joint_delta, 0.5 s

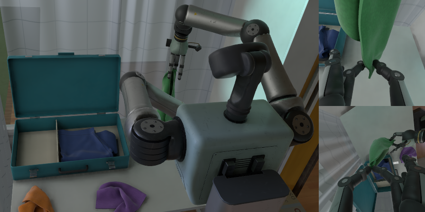R joints 128 -3 -129 61 -70 44 -12, 663 -42 568, 15 -3 -99, -94 29 -15, 1, tips 0 -10 144, 23 77 145, 0 8 145, -23 82 144. L joints 87 0 -123 99 -59 -53 -84, 557 -37 240, 71 -7 -71, -6 -100 4, 0, tips 0 10 146, 23 -83 143, 0 -8 147, -23 -78 145. Torso joints 937. Base. Camera -588 480 1320, 75 -29 -59, -27 -96 13

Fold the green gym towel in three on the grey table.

R494557559553469434653499t500510495i500500500m500485492r500500500 L511503561561412559563499t500470482i500495497m500542469r500500500 B500500500
